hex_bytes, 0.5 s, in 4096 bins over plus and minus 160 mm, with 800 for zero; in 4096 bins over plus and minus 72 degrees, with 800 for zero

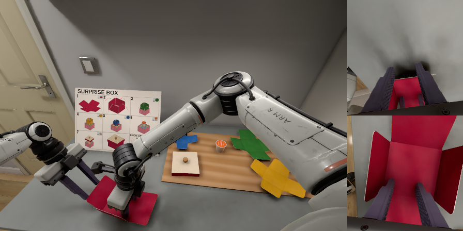R -154 535 239, -17 98 5, 27 0 96, 43. L -296 507 279, 38 92 -10, 27 -1 96, 43. Base. Camera 550, 0 56 83, 100 0 0

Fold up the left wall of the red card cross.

800800800800800800AA34F48019078037797FDA91800800800
